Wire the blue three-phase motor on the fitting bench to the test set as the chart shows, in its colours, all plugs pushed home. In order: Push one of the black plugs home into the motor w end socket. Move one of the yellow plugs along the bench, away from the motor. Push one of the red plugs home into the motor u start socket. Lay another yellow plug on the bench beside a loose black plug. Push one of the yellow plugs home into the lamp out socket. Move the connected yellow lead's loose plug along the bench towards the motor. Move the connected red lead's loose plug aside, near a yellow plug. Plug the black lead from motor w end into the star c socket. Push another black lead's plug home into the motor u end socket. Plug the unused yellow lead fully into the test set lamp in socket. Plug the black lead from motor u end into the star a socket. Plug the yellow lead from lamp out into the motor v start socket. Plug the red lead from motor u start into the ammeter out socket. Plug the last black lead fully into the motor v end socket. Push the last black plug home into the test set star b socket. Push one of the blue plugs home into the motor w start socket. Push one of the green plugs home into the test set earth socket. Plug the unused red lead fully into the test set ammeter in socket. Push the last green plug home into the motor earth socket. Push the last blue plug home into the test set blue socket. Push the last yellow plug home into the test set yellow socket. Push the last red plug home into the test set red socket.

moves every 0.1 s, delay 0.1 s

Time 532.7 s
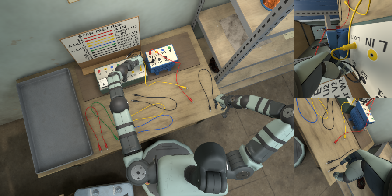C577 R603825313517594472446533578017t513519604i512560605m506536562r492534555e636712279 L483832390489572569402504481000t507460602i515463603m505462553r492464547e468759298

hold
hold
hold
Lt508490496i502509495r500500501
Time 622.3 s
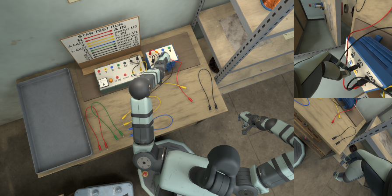C577 R632825289507594468474533591017t513519604i512560605m506536562r492534555e652712247 L517813384461571559417500445000t512471605i514456606m505463562r492467555e492719308

Lt501486496i501510496m500500497
Lt501484496i501511496r500500498
Lt501483495i502511495m500500497r500500498
Lt502481494i503513494r500500498
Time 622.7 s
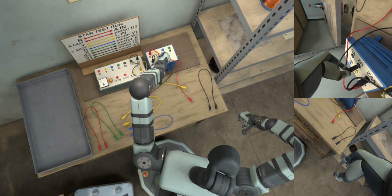C577 R632825289507594468474533591017t513519604i512560605m506536562r492534555e652712247 L517813384461571559417500445000t512471605i514459605m505463558r492466552e492719308

Lt502481494i503515494m500500497r500500498
Lt502480493i503516493r500500498
Lt502483495i503515494m500500498r500499498
Lt502490497i501507497m500499499
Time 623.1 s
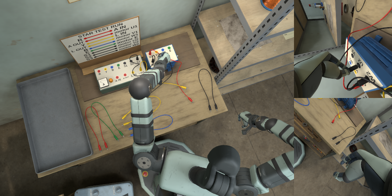C577 R632825289507594468474533591017t513519604i512560605m506536562r492534555e652712247 L517813384461571559417500445000t512466605i515461604m505463555r492466550e492719308

Lt503493498i501503499m500500501r500500501
Lt503501499i499494501m500500505r500501504
Lt503507499i498486501m500501507r500500506
Lt502508500i497484502m500501506r500500505
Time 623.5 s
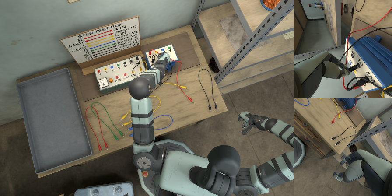C577 R632825289507594468474533591017t513519604i512560605m506536562r492534555e652712247 L517813384461571559417500445000t510468605i515460605m505463556r492466550e492719308

Li498487500m500500504
Li499492499
Lt500501500i500498499
hold
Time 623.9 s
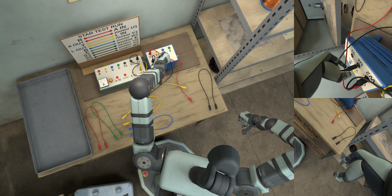C577 R631825289507594468474533591017t513519604i512560605m506536562r492534555e652712247 L517813384461571559417500445008t512475605i513446605m506463562r492466555e492719308

L499499499
L499499500t500498500i500498501
Lt500494500i500502501
Li500504500
Lt500494500i500506500
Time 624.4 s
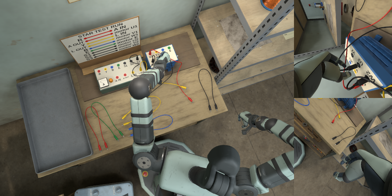C577 R631825289507594468474533591017t513519604i512560605m506536562r492534555e652712247 L516813384461571559417500445007t512473605i513445606m506463562r492466555e492719308

Lt500495500i501506500
Lt500495500i501505500
Lt500494500
Lt501494498i501507498
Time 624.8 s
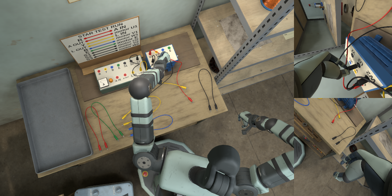C577 R631825289507594468474533591017t513519604i512560605m506536562r492534555e652712247 L517813384461571559417500445000t512468605i513450606m506463562r492466555e492719308

Lt501489496i502512496m500500498r500500498
Lt501487495i502515495m500500497
Lt501491497i501510497r500500497
Lm500500497
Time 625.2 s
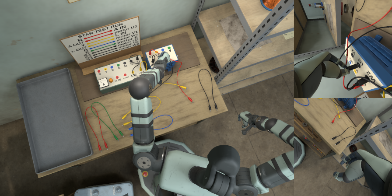C577 R631825289507594468474533591017t513519604i512560605m506536562r492534555e652712247 L517813384461571559417500445000t512466605i513452606m506463561r492466554e492719308

Lr500500498
Lm500500497r500500498
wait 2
Lm500500498r500499499
L499501498
L498502497
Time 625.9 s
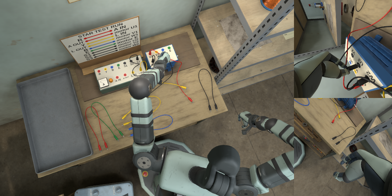C577 R631825289507594468474533591017t513519604i512560605m506536562r492534555e652712247 L517813384461571559417500445000t512467605i513452606m506463556r492466550e492719308

L498504497t501490497i502510497r500499499
L498506498t501489496i502511496m500500499r500499498
L497509499t501487496i502513496m500499498
L497511499t502486495i502514495
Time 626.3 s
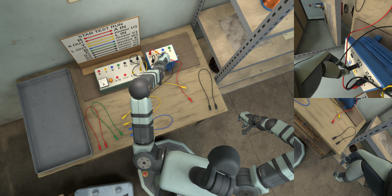C577 R632825289507594468474533591017t513519604i512560605m506536562r492534555e652712247 L517813384461571559417500445000t512466605i513452606m506463555r492465549e492719309

L496511498t503484494i503516494r500499499
L495510497t503483493i503517493
L494510497
L495509498
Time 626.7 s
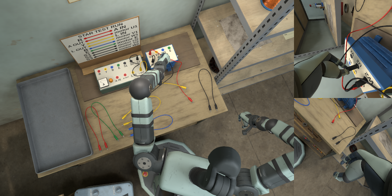C577 R632825289507594468474533591017t513519604i512560605m506536562r492534555e652712247 L517814383461570560417501445000t511466605i513452606m506462554r492464547e492721309

Lm500500499
L495507497
hold
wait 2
L497502499
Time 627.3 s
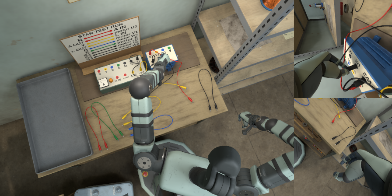C577 R632825289507594468474533591017t513519604i512560605m506536562r492534555e652712247 L516815383461570560417501445000t511466605i513452606m506461553r492463547e492721309

L499498499t503484494
L499498499t502490496i502511495m500501501r500501501
Lt501502499i500500499m500503504r500502505
Lt501510499i500492499m500502507r500501506
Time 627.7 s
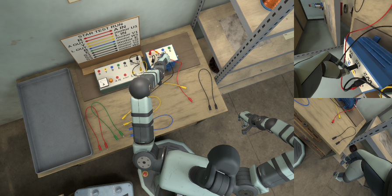C577 R631825289507594468474533591017t513519604i512560605m506536562r492534555e652712247 L516815383461571559417500445000t512466605i513452606m506462554r492464548e492720309

Lt500512500i499491500m500501505r500502506
Lt500510500i499491500m500500503r500501504
Lt500505500i499494500m500500502
Lt500501500i499496500
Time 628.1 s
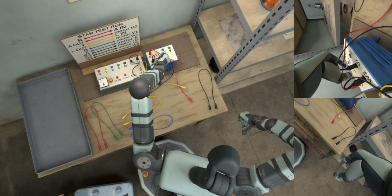C577 R631825289507594468474533591017t513519604i512560605m506536562r492534555e652712247 L516814383461571559417500445011t512477604i513444605m506464560r492466555e492720309

L501499499t500501500i500496500m500500502
L503498496t500504500i500494499
L505497492i500494500
L508496487i500495500
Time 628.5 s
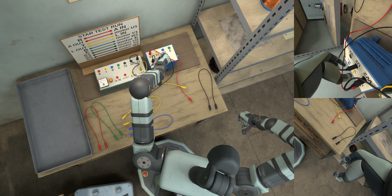C577 R631825289507594468474533591017t513519604i512560605m506536562r492534555e652712247 L517814382461571559417500445016t512480604i513439605m506464562r492466555e492719309

L509493485
L510486483i500499500
L509480484i500503500e501485490
L505485490
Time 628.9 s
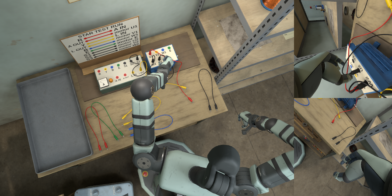C577 R632825289507594468474533591017t513519604i512560605m506536562r492534555e652712247 L521810376461571559417500445019t512482604i512436605m506464562r492466555e494715306

L501495496i500503500
hold
hold
hold
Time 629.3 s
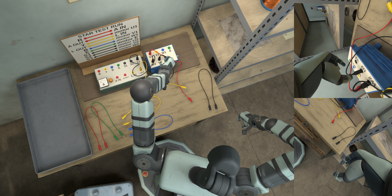C577 R632825289507594468474533591017t513519604i512560605m506536562r492534555e652712247 L522808375461571559417500445018t512482604i513439605m506464562r492466555e494712304

hold
B500500505
B500500515
B500500527
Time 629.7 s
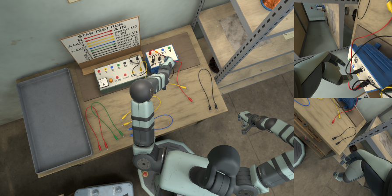C577 R631825290508594468473533590017t513519604i512560605m506536562r492534555e652712247 L521807374460571558417500444018t512482604i513439605m506464562r492466555e493712304

B500500537
B500500546
B500500555
B500500563
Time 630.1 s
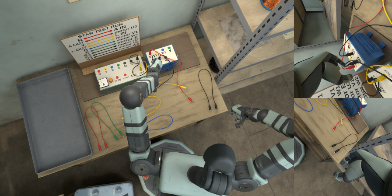C577 R621825300511594469462533586017t513519604i512560605m506536562r492534555e647712258 L501808370453571553425500434018t512482604i513439605m506464562r492466555e484712298

B500500569
B500500574
B500500576
B500500577
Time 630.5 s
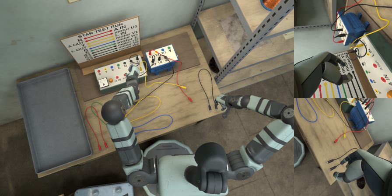C577 R600825314518594472444533576017t513519604i512560605m506536562r492534555e636712279 L468808357443571542441500419018t512482604i513439605m506464562r492466555e468712283

B500500577
B500500575
B500500573
B500500568
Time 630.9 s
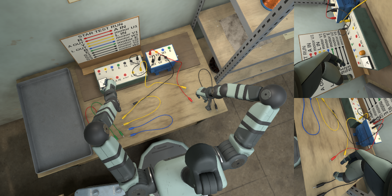C577 R575825325524594477428533561017t513519604i512560605m506536562r492534555e618712298 L437808335435571527461500408018t512482604i513439605m506464562r492466555e454712264

B500500561
B500500554
B500500546
B500500536
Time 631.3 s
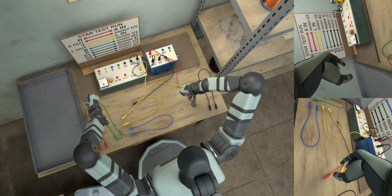C577 R554825328528594482418533547017t513519604i512560605m506536562r492534555e600712311 L417808314431571515478500402018t512482604i513439605m506464562r492466555e446712245

B500500525
B500500514
hold
hold
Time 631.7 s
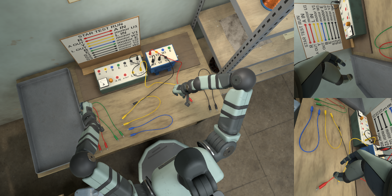C577 R547825329529594484415533542017t513519604i512560605m506536562r492534555e592712315 L410808305430571510485500401018t512482604i513439605m506464562r492466555e443712237

hold
hold
hold
R490497496499502503500 L502498498501497497500
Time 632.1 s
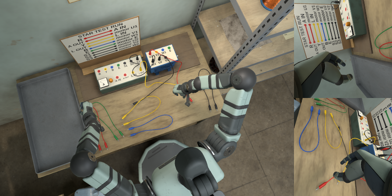C577 R547825329529594484415533542017t513519604i512560605m506536562r492534555e592712315 L410808305430571510485500401018t512482604i513439605m506464562r492466555e443712237

R478496493497503505500 L505497496501494494500
R465498490494505508500 L508497495501491491500
R454501488493506511500 L511497494501488489500
R450504488493507512500 L512497494501487488500
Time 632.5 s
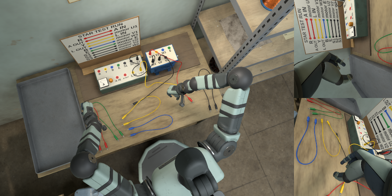C577 R535824325519595476415528545017t513519604i512560605m506536562r492534555e589713317 L413807304437578504496502400018t512482604i513439605m506464562r492466555e444711236

R451506487493507512500 L511498494502487488500
R451509487493507513500 L511498493502487488500
R451511487492507513500 L512498493502487487500
R452513487492507513500 L512498493502487487500
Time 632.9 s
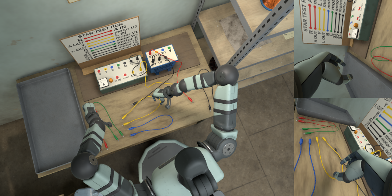C577 R512828320498593465416518551017t513519604i512560605m506536562r492534555e580721322 L419807301453588496516504401018t512482604i513439605m506464562r492466555e445709235

R452515487493508513500 L511499493502487487500
R453517487493508512500 L511499493501487488500
R454520487493507512500 L511499493501488488500
R455524488493507513500 L511500493502488487500
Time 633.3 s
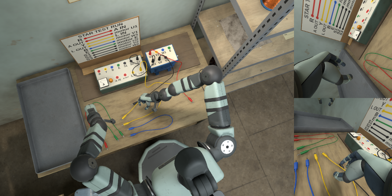C577 R490835314477586455420509559017t513519604i512560605m506536562r492534555e569735327 L424807299472595490536501407018t512482604i513439605m506464562r492466555e445708234

R458527489493508513500 L511500493502487487500
R465530490493507512500 L511500492501487488500
R473531492494506510500 L512500492501487488500
R484528495496504508500 L512500493502487488500
